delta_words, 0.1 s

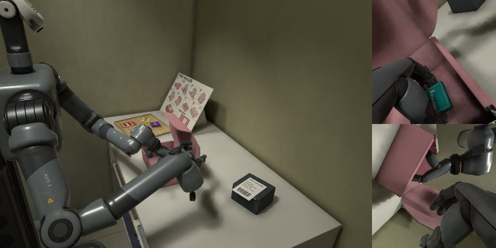R 55 516 839, 59 16 79, -80 2 60, 50, tips 17 13 124, 27 80 125, 6 80 124, -16 80 121. L -54 662 925, 0 100 -1, -92 0 -39, 50, tips 16 -12 124, 26 -77 125, 6 -79 124, -15 -79 121. Base. Camera 681, 1 42 91, 100 -3 0

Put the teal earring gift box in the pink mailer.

R right 1 tipright 1 close 1t500500500i500500500m500500500r500500500 L down 1 tipaway 0 close 15t502484498i499509499m500504500r500503499 B500500500
